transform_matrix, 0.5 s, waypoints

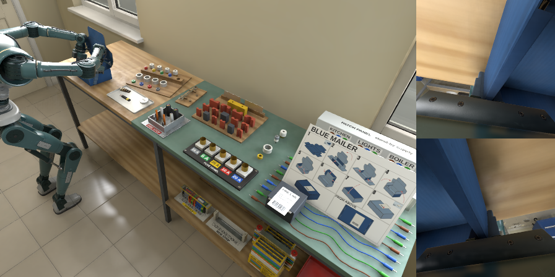R 449 -122 847, -41 1 -91, -4 -100 1, 10. L 467 108 846, -41 2 -91, -5 -100 0, 9. Base. Camera -266 -1717 1810, 56 49 -67, 66 -75 1
right matrix: 0.910 -0.041 -0.414 0.449 -0.040 -0.999 0.013 -0.122 -0.414 0.005 -0.910 0.847; gripper: 0.010
left matrix: 0.913 -0.048 -0.406 0.467 -0.043 -0.999 0.020 0.108 -0.407 -0.001 -0.914 0.846; gripper: 0.009
base: 0.000 0.000 0.000

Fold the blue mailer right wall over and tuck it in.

right matrix: 0.906 -0.036 -0.422 0.448 -0.035 -0.999 0.009 -0.121 -0.422 0.007 -0.907 0.845; gripper: 0.026
left matrix: 0.913 -0.043 -0.406 0.467 -0.040 -0.999 0.016 0.108 -0.406 0.002 -0.914 0.843; gripper: 0.026
